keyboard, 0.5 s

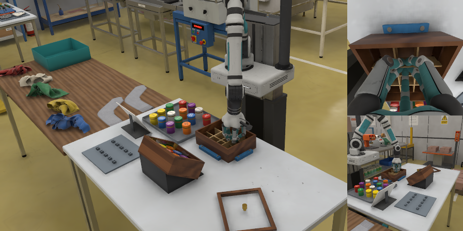R 172 986 1545, -5 100 8, -94 -8 34, 5, tips 0 -13 146, 12 -5 145, 6 8 148, -5 7 147, -9 -2 148. Base. Camera 1044, -5 48 88, 99 10 0

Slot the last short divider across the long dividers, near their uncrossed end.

> f5 z2 thumb 1 -13 7 index 12 -10 7 middle 14 19 15 ring -13 18 14 little -21 -6 14
